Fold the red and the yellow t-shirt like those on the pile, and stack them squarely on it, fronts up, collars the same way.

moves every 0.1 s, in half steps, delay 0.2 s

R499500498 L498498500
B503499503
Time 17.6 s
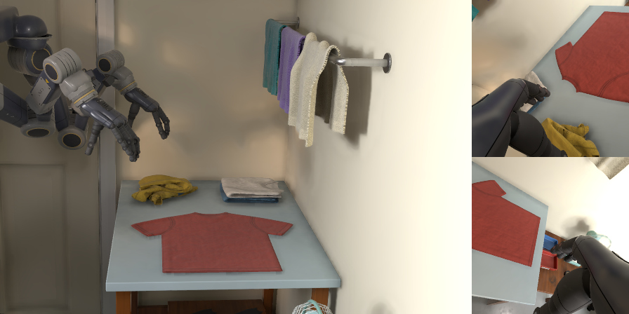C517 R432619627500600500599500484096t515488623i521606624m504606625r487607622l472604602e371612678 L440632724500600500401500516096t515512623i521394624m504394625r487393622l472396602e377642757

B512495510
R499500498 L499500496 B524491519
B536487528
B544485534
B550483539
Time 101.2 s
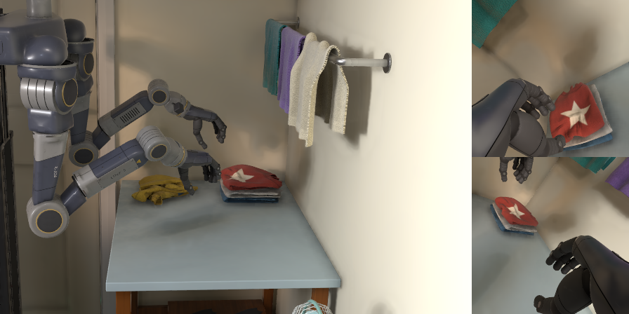C517 R484650665525593527562463569050t515514624i521580626m504579625r488579622l472582609e396653607 L491642744529595510410531470040t515481624i521426625m504426625r488425621l472423609e390649734

L498498500t504498501i501496500m500499500
Lt529484498i502480500m500487503r500495501l500499500
Lt548463486i503459493m500465502r499481503l497491499
Lt547444468i505444477m500442491r497455494l493477494
Lt520437456i504457477m500442479r496443480l490467486
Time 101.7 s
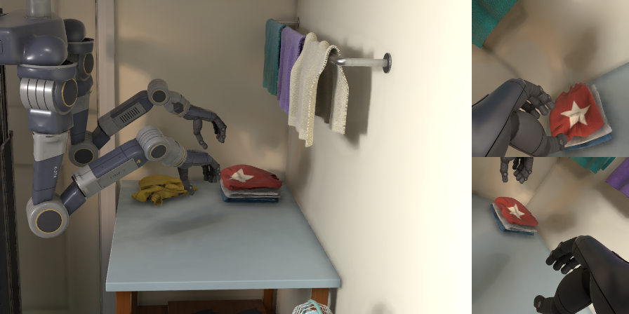C517 R484650665525593527562463569050t515514624i521580626m504579625r488579622l472582609e396653607 L490642744530595510410531470043t533473625i522413626m504418628r487422622l472423609e390649734

Lt494449462r496454476l492468482
Lt486471479i501491492
Lt490489492i501494493m501491491r499491492l498491492
Lt493497500r500496496l499496495
L506506501500500498500t496498500i500497497m500495495r500498498l499496495
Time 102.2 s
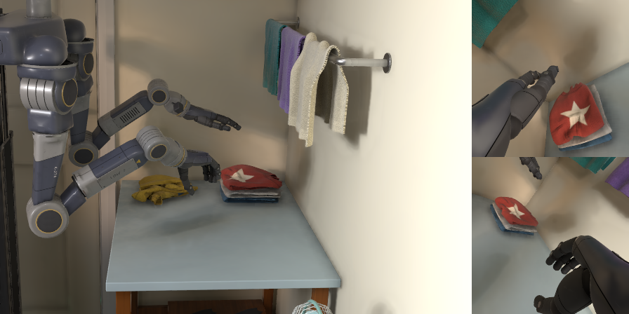C517 R484650665525593527562463569050t515514624i521580626m504579625r488579622l472582609e396653607 L490642744530595510410531470027t560398575i526361601m504353608r483358600l461382591e390649734

L519518507501504496500m500498498
L534532513502508492500
L549546519503510488500
L554556522503512486500t501500500
L556558523504512484500
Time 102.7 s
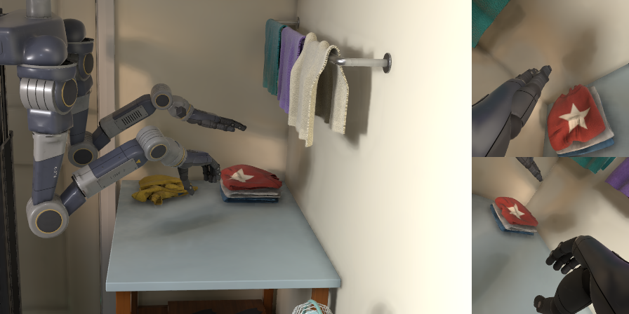C517 R484650665525593527562463569050t515514624i521580626m504579625r488579622l472582609e396653607 L497647746534594509410535474030t556396575i527357597m504347602r482355598l460378585e389649733

L555560520504512484500t499500500
L553562518503512486500t497499500
L553564518503510488500e517484537
L552564515502508490500t499499500e526480546
L545558511502508490500t501500500e527480540
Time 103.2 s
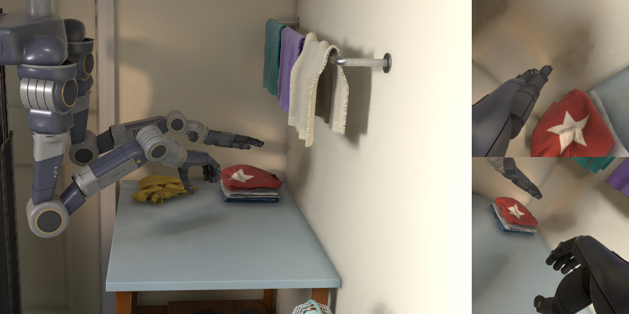C517 R484650665525593527562463569050t515514624i521580626m504579625r488579622l472582609e396653606 L513664752546589507413546486029t555396575i527357597m504347602r482355598l460377585e391647739

L533544508500506492500
L519534505t499500500
L506532501500502498500t500500499
L500530498t501500500
L498530500
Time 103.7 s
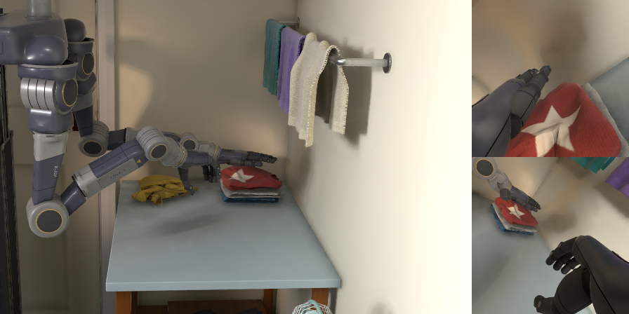C517 R484650665525593527562463569050t515514624i521580626m504579625r488579622l472582609e396653606 L522678754551586505415551490029t555396575i527357597m504347602r482355598l460377585e396643746

L499530498
L498528500
L499524498
L498520500
L499516498
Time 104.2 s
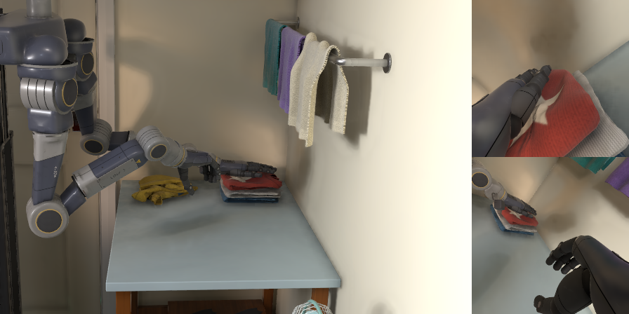C517 R484650665525593527562463569050t515514624i521580626m504579625r488579622l472582609e396653606 L522687755551586505415552491029t556396574i527357597m504347602r482355598l460377585e398642747

L499514498
L499512498
L498510500
L498506500
hold
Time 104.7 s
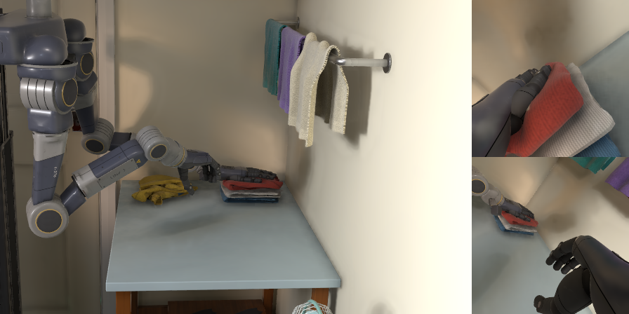C517 R484650665525593527562463569050t515514624i521580626m504579625r488579622l472582609e396653606 L523691754552586505415552491029t556396574i527357597m504347602r482355597l460377585e399642748

hold
L496504499499500504500t499500500
L494506499500500506500
L494506499500500508500r500501500
L495506497500500508500
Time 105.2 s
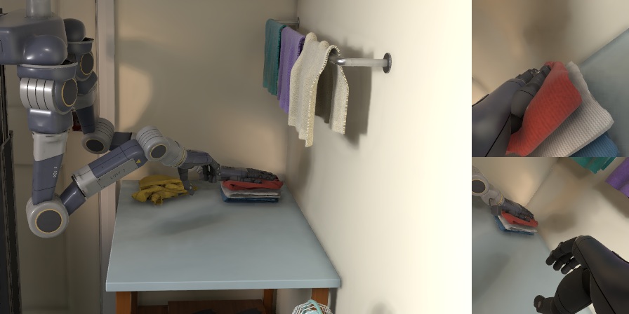C517 R484650665525593527562463569050t515514624i521580626m504579625r488579622l472582609e396653606 L522691755549587505414550491029t555396574i527356597m504347602r482355597l460377585e399642747

L494506499499500506500t501500500
hold
hold
hold
Lt501501500i500502502
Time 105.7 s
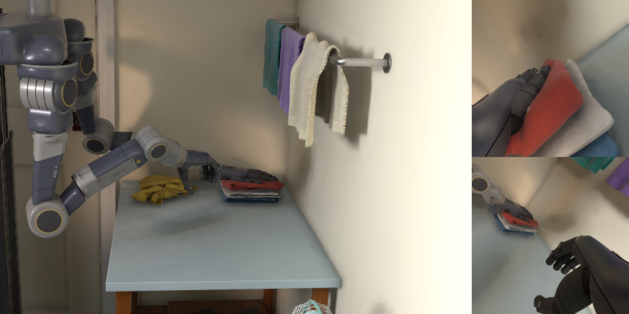C517 R484650665525593527562463569050t515514624i521580626m504579625r488579622l472582609e396653606 L521692754546589505412546491030t556396574i527356596m504347602r482355597l460377585e399642747

hold
Lr500500501
Ll499500500
Lt501500501r500501502
Lm500500501
Lt500500501i500501502
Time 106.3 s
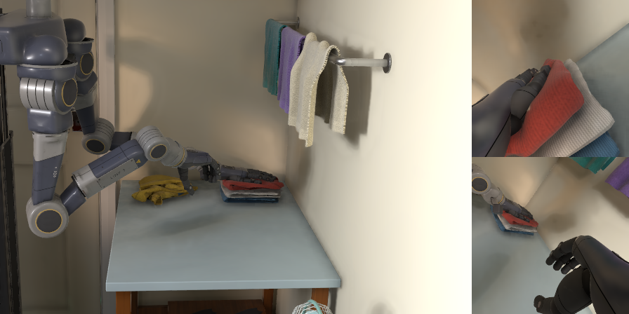C517 R484650665525593527562463569050t515514624i521580626m504579625r488579622l472582609e396653606 L521692754546589505412546491030t556396574i527356596m504347602r482354597l460377585e399642747

Ll500501501
L499494498m500500499
L500476498t501500500
L502454500499500504500m500499498l501500501
L500434500m500499498l501500500
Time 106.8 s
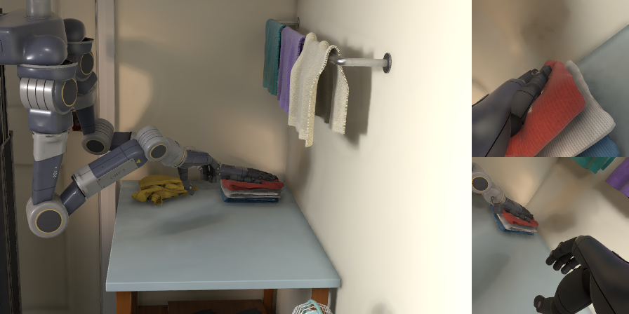C517 R484650665525593527562463569050t515514624i521580626m504579625r488579622l472582609e396653606 L522690754546589505412546491030t556397575i527357598m504347603r482355598l460378585e399642747

L493426496501496504500i500500499r500500499
L483426494500494506500t498499500i500499499
L474432489499492506500r500499499l500501501
L464438489499492504500l499498497
L458442487499494506500t501500500
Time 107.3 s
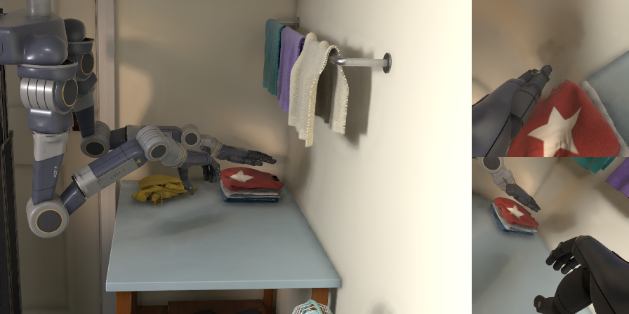C517 R484650665525593527562463569050t515514624i521580626m504579625r488579622l472582609e396653606 L519671753541591506410541487028t556396575i527356597m504349606r482355597l461380589e397645743

L456442487499494506500e484506492
L454444484500492506500
L455446482498490508500t499500500
L453448482498490510500t498499500
L452450479497492512500
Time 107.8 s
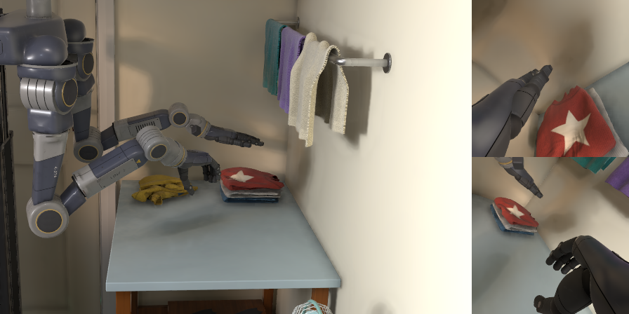C517 R484650665525593527562463569050t515514624i521580626m504579625r488579622l472582609e396653606 L506656750535593508409536479029t557397574i527356597m504349606r482355597l461380589e392647738

L448452478498492510500t500499500
L446454476498492510500t500500499
L455464480498492508500t501500500
L469474486499496506500t499500500e503496511
L482486491499498504500e503494513
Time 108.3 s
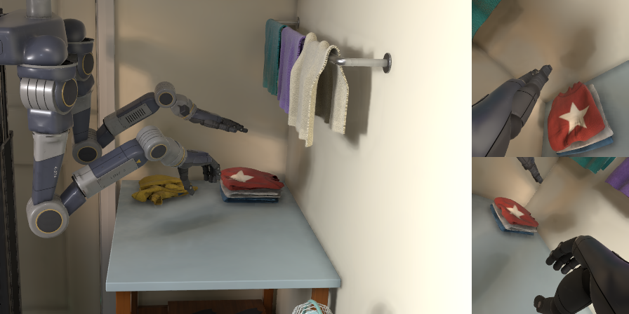C517 R484650665525593527562463569050t515514624i521580626m504579625r488579622l472582609e396653606 L493643744527596508409528471029t557397574i527356597m504349606r482355597l461380589e392648737

Lt499500500
Lt498499500
hold
Lt498499500i500498498m500499498
Lt505504503i500502502m500499499
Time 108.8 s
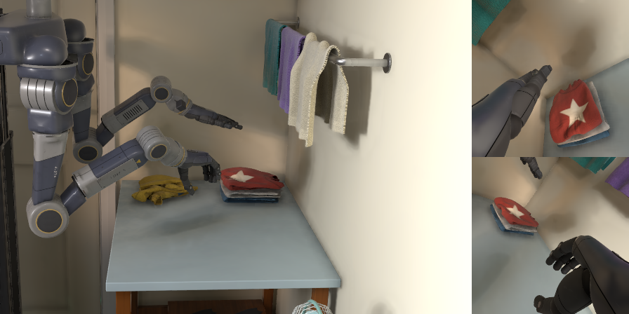C517 R484650665525593527562463569050t515514624i521580626m504579625r488579622l472582609e396653606 L490642744525596508408526470028t555396574i527356597m504349606r482355597l461380588e392647738

Lt521526517i498512513m500508507r501504504l500497497
Lt519556535i496521519m500524514r502512512l502501502
Lt490582545i495527519m500537516r504526519l507509509
Lt444592534m500534510r504527518l509512512
Lt444565515i498516508r503523511l508513511
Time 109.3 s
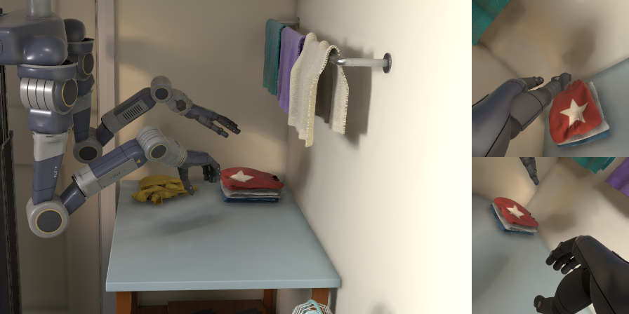C517 R484650665525593527562463569050t515514624i521580626m504579625r488579622l472582609e396653606 L490642744525596508408526470046t576432599i524374613m504367620r484363606l462380589e392647738

Lr501514505l505508506
Lt487513497i500505502l502505503
Rt500503500i500497500m500497500r500497500l500498500 Lt495498500i500504501m499503500r500506501l501504503
R489498510497498503500t500505500i500495500m500495500r500495500l500495500 L501492502500502498500t497486501i500511502m499511500r500512501l501509505
R477498525495494505500t500505500i500495500m500495500r500495500l500495500 L504484509501504496500t498487501i500515501m500512500r500513500
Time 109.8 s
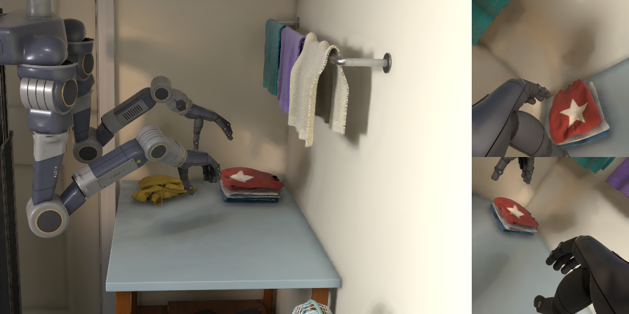C517 R484650665525593527562463569050t515514624i521580626m504579625r488579622l472582609e396653606 L490642744525596508408526470096t517512623i521394624m504393626r487392621l471396602e392647738

R466500545490490508500t500504500i500495500m500495500r500495500l500495500 L506476516502508492500t499490500i500513500m500511500r500512500l501508504
R456502559487490511500i500498500m500499500 L510470519502510490500i500510500m500512500r500511500l501510504
R452502566485488511500t500511498i500494499m500497499e507494560 L509468521503510488500i500511500m500512500r500512500l501511503
R456502569485488511500t500501500i500498500m500499500 L509468521503510488500t500498498i500512500m500512500r500512500l500511501
R457504570487488511500t500507499i500495499m500497499 L508470518503510488500t500490500i500511500m500512500r500512500l500511500
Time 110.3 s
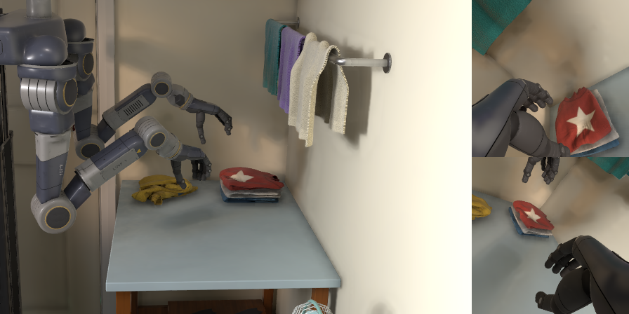C517 R476650676517596521559473576038t515520624i521573626m504573625r488572622l472575609e398652613 L493636747531595508408532476069t515496625i521413626m504411626r487411622l472409609e393646742

R459508570487488511500t500496501i500502500m500500501 L506472516502510490500t500488500i500505500m500511500r500510500l500510499
R461512571487490509500i500502500m500501500 L504474516502508490500t500489500i500505500m500506500r500505500l500505500
R466516570488492507500 L502476515502508490500t500490500m500504500r500503500l500504500
R468520570488492507500 L501478513502508492500t501495499i500506499m500503499
R468522570488492507500e496480548 L501478511502506492500t500499500i500501500m500501500
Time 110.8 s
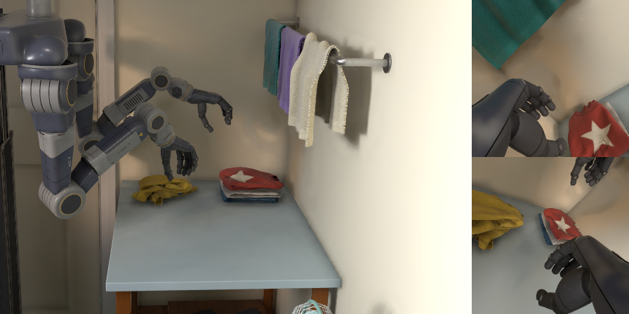C517 R465653695505599509552490585034t515523624i521571625m504572625r488572622l472575609e400649629 L496629753541591507410542485042t515484624i521426626m504427626r487426622l473424609e392643746

R475520558491492504500e496482540 L502484509500504492500t500497500i500502500m500501500
R483514541495494503500e499486527 L499488506500504494500t501487498i500506499m500503499
R491508520 Lt500498500i500499500m500499500
L499496498
R499500498500500500500
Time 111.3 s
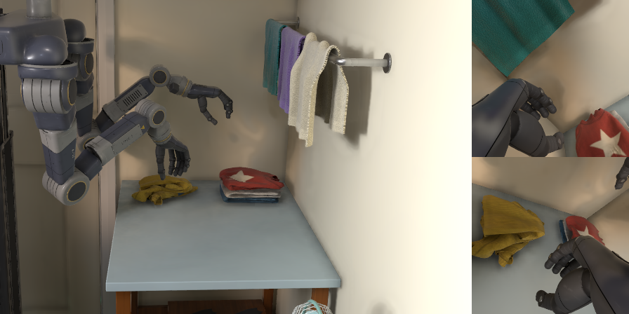C517 R458658711500600500547500588035t515522624i521572625m504572625r488572622l472575609e399645640 L496624756547588505412547490027t516473624i521433625m504430625r487427622l472426609e391642748

hold
R498498500
R486502505
R472508513502498499500
R457514524504494499500
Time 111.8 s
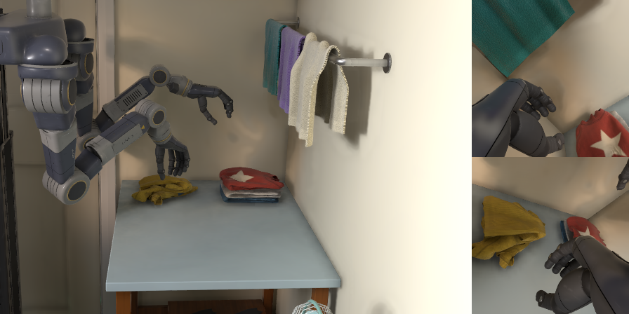C517 R457659712500600500547501588035t515522624i521572625m504572625r488572622l472575609e399644640 L496624756547588505412547490035t515478624i521428625m504428625r487427622l472426609e391642748

R444520533504494499500
R439528536505494497500
R439532536507492496500
R444540533507492498500
R451546531505494497500
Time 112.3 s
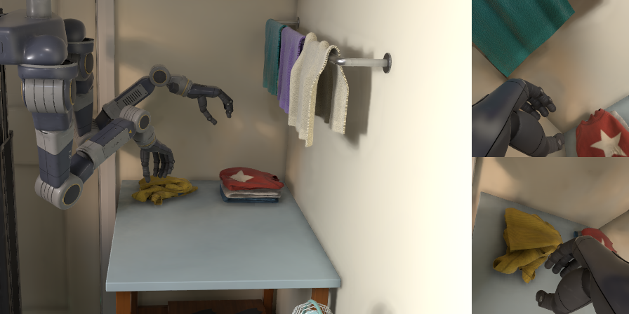C517 R443665721502600504541496591035t515522624i521572625m504572625r488572622l472575609e395647635 L496624756547588505412547490035t515478624i521428625m504428625r487427622l472426609e391642748

R463544524505494497500
R476538514504496499500
R488534505e508506485
R496536499
R500534498
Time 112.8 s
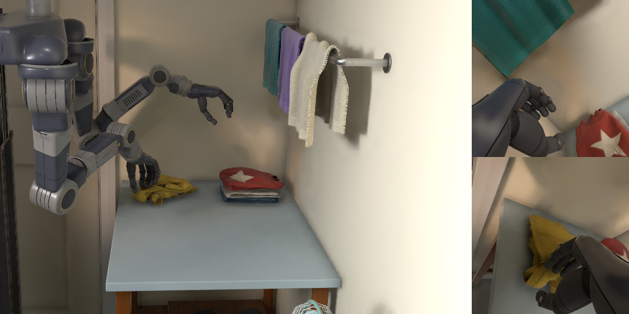C517 R434676727503600507537492592035t515522624i521572625m504572625r488572622l472575609e394648631 L496624756547588505412547490035t515478624i521428625m504428625r487427622l472426609e391642748

R499530498
R499524498
R499518498
R499512498
R499508498
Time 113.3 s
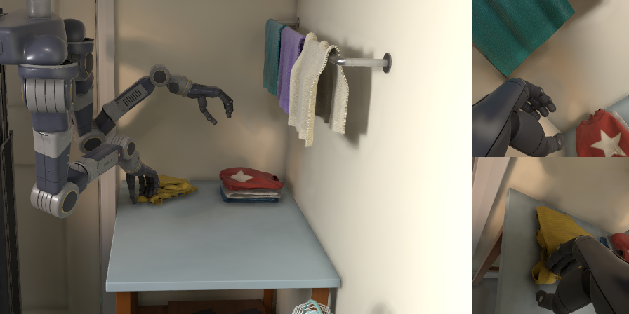C517 R434685727503600508537492592035t515522624i521572625m504572625r488572622l472575609e395649628 L496624756547588505412547490035t515478624i521428625m504428625r487427622l472426609e391642748

R499506498
hold
Rm500500501r499501499
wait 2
R498504500t500503500i500498500m500498501r500498500l500497500
R500504502t500505500i500496500m500495500r500496501l500495500
R501504502i500496500m500495500l500495500
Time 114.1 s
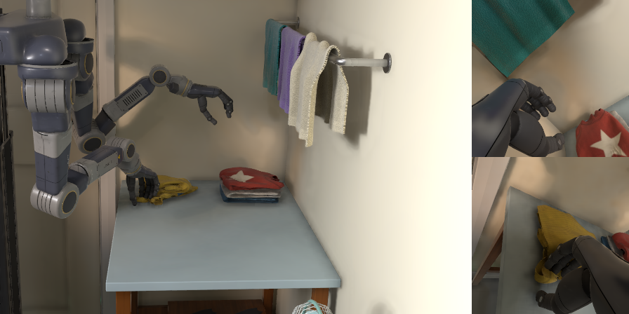C517 R434686728503600508537491592035t515522625i521571625m504571625r487572621l472574609e396649628 L496624756547588505412547490035t515478624i521428625m504428625r487427622l472426609e391642748

R501504502t500505500i500496500m500495500r500496500l500495500
Rt500505500i500496500m500496500r500495500l500495500
R498504500i500496500m500496500r500495500l500495500
Rt500504500i500496500m500496500r500495500l500495500
R499504498t500504500i500496500m500496501r500495500l500495500
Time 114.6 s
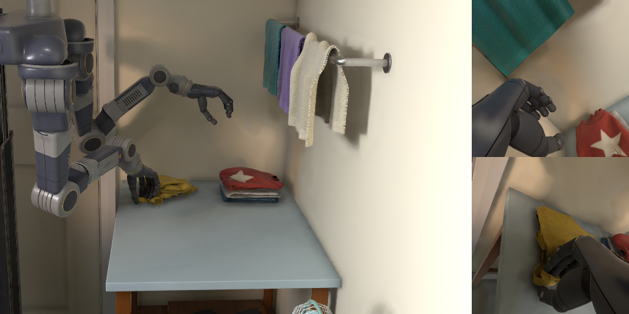C517 R435686729503600508537491592020t515530625i521565625m504565625r487565622l472566609e396649629 L496624756547588505412547490035t515478624i521428625m504428625r487427622l472426609e391642748

Rt500505500i500496500m500496501r500495500l500495500
Rt500505500i500495500m500496500r500495500l501495500
Rt500505500i500495500m500495500r500495500l501494500
Rt499505500i500495500m500495500r500495500l500495500
Rt499505500i500495500m500495500r500495500l500495500
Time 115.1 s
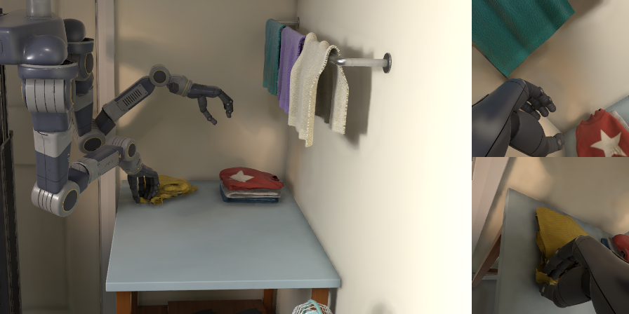C517 R435686729503600508537491592008t516536625i521558625m504559625r487557622l473558609e396649629 L496624756547588505412547490035t515478624i521428625m504428625r487427622l472426609e391642748

Rt500506500i500494500m500495500r500495500l500495500
Rt500507499i500494499m500501500r500494500l500495500
Rt500508499i500493499r500494500
Rt500504499i500493498m500502500
Rt500509497i499494498m500499500r501500500l500501500
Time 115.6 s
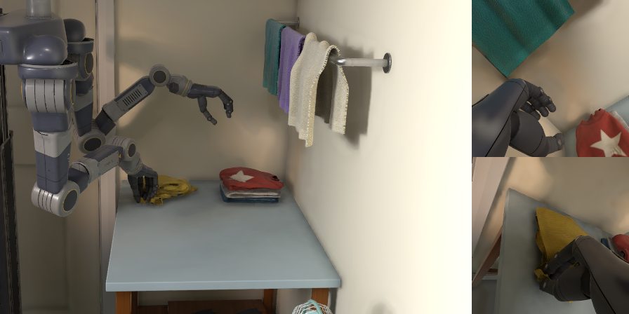C517 R435686729503600508537491592002t515539626i521554626m504556625r487550622l472550609e396649629 L496624756547588505412547490035t515478624i521428625m504428625r487427622l472426609e391642748

Rt502522491i498488495m501494499l500501500
Rt503534484i498483492m501492497r500501500
Rt504536482i498480491m501491497
hold
Rm500493497
hold
